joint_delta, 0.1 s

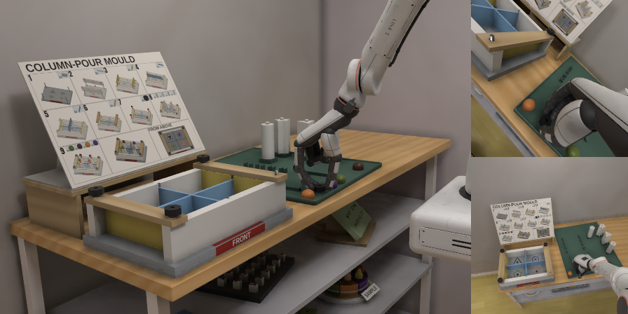R joints 22 13 132 58 22 -97, 516 -98 33, -10 -2 -99, 97 21 -10, 20, tips 21 45 176, 34 88 178, 8 84 177, -14 57 88, -30 56 79. Torso joints 572. Base. Camera -125 1073 426, 60 -77 -23, -79 -61 -4

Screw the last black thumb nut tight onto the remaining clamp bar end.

R498487500478514506485t503527491i498487496m499489496r500501496l500501497 B500500500
